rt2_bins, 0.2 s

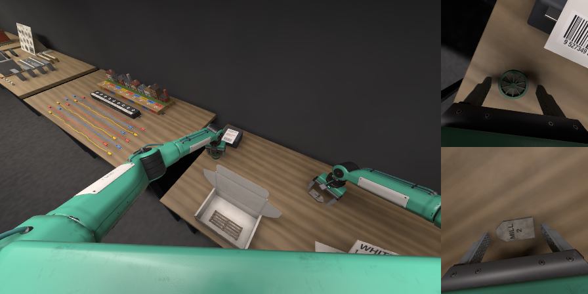R 476 -491 20, -7 8 -99, 79 62 0, 98. L 724 48 21, 9 -1 -100, -19 -98 0, 85. Base. Camera 135 -1 782, 65 2 -76, 3 -100 0

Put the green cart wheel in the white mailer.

0 128 128 121 128 128 128 27 128 128 121 128 128 128 58 128 128 128
